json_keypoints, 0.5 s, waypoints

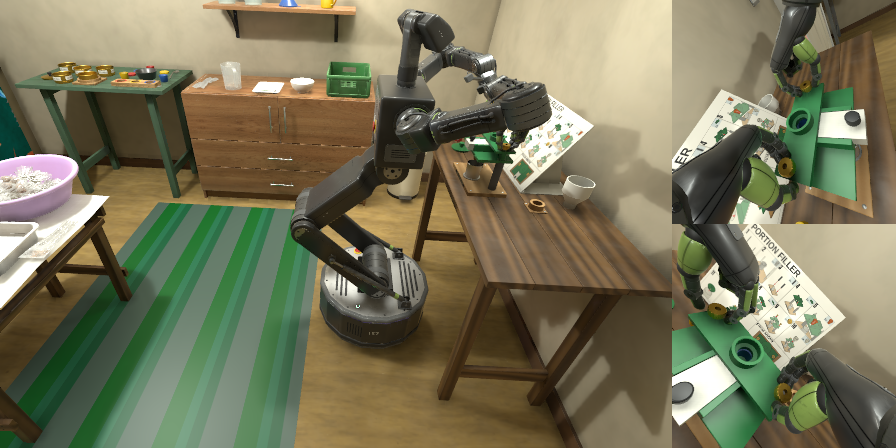R 371 -82 983, 0 0 -100, 95 32 0, 23, tips 16 30 123, 23 69 125, 6 66 124, -10 40 63, -21 39 57. L 372 92 983, 1 1 -100, -65 76 0, 31, tips 15 -24 125, 24 -70 125, 6 -70 125, -10 -40 64, -22 -39 58. Base. Camera -157 -1244 1476, -2 80 -60, 100 5 3
{"right": {"points": [370.6, -82.3, 1102.9, 350.2, -89.1, 982.9, 391.1, -75.2, 982.9], "thumb": [16.0, 29.5, 123.1], "index": [22.7, 69.1, 124.7], "middle": [6.2, 66.4, 124.3], "ring": [-9.8, 40.3, 63.0], "little": [-20.7, 39.2, 56.9]}, "left": {"points": [371.3, 91.2, 1103.4, 355.4, 112.1, 983.5, 388.7, 72.9, 983.3], "thumb": [14.8, -23.5, 124.6], "index": [23.5, -69.9, 125.0], "middle": [6.3, -69.8, 125.1], "ring": [-10.0, -40.3, 63.8], "little": [-21.9, -39.4, 58.4]}, "base": [0.0, 0.0, 0.000]}

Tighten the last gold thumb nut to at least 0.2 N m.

{"right": {"points": [370.7, -83.2, 1101.2, 361.8, -105.4, 981.2, 379.7, -60.8, 981.3], "thumb": [14.8, 25.5, 123.9], "index": [23.7, 70.7, 125.6], "middle": [6.3, 68.6, 125.0], "ring": [-10.0, 41.1, 62.7], "little": [-21.4, 39.5, 57.1]}, "left": {"points": [370.1, 89.8, 1103.4, 344.5, 90.5, 983.4, 395.8, 90.2, 983.4], "thumb": [14.8, -22.8, 124.2], "index": [23.5, -69.7, 125.5], "ring": [-9.9, -40.3, 65.9], "little": [-20.9, -39.5, 59.1]}, "base": [-0.3, 0.2, 0.000]}
